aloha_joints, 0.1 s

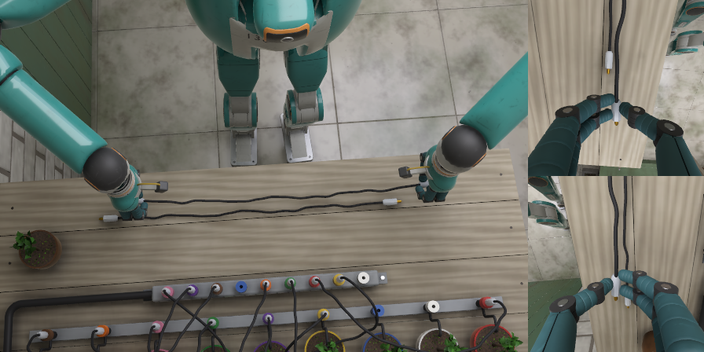R joints 84 79 -91 108 92 -66 49, 422 -315 78, -1 2 -100, 100 -4 -1, 6, tips 0 -12 144, 12 11 146, -12 11 146. L joints 109 69 -123 108 -79 51 -128, 433 278 79, 1 -1 -100, -100 -2 -1, 5, tips 0 12 144, 12 -9 146, -12 -11 146. Torso joints 482. Base. Camera 706 -79 1221, -27 2 -96, 8 100 0
[1.911, 1.199, -2.146, 1.884, -1.372, 0.884, -2.235, 0.04, 0.000, 0.012, 0.144, 0.012, -0.009, 0.146, -0.012, -0.011, 0.146, 1.474, 1.372, -1.592, 1.893, 1.614, -1.158, 0.858, 0.04, 0.000, -0.012, 0.144, 0.012, 0.011, 0.146, -0.012, 0.011, 0.146, 0.482, 0.000, 0.000, 0.000]

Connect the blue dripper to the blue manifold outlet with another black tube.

[2.013, 1.309, -2.097, 1.899, -1.233, 0.972, -2.249, 0.00, 0.000, -0.013, 0.130, 0.012, 0.011, 0.135, -0.012, 0.012, 0.135, 1.555, 1.440, -1.525, 1.875, 1.796, -1.245, 0.849, 0.00, 0.000, 0.015, 0.129, 0.012, -0.011, 0.136, -0.012, -0.011, 0.135, 0.482, 0.000, 0.000, 0.000]
